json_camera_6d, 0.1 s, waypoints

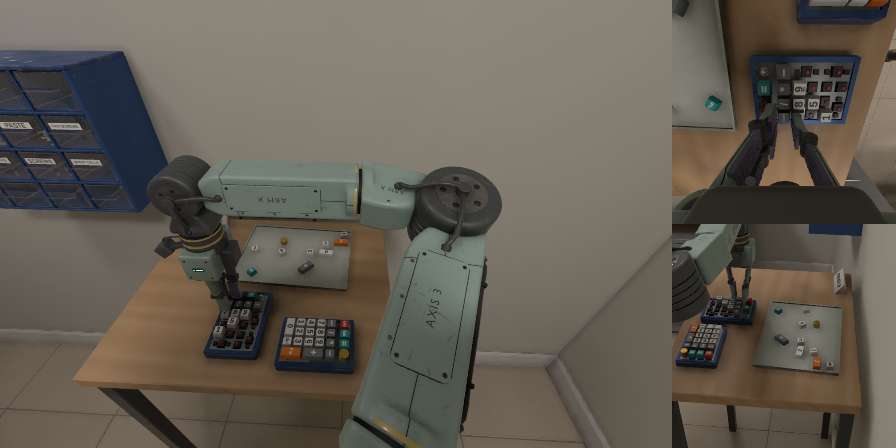R -212 140 555, 0 79 62, -5 62 -78, 18. Base. Camera 510, 0 -78 -62
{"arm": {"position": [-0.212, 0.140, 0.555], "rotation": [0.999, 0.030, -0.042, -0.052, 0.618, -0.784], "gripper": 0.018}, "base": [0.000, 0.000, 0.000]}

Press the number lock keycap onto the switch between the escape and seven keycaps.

{"arm": {"position": [-0.212, 0.141, 0.556], "rotation": [0.999, 0.026, -0.032, -0.041, 0.622, -0.782], "gripper": 0.000}, "base": [0.000, 0.000, 0.000]}
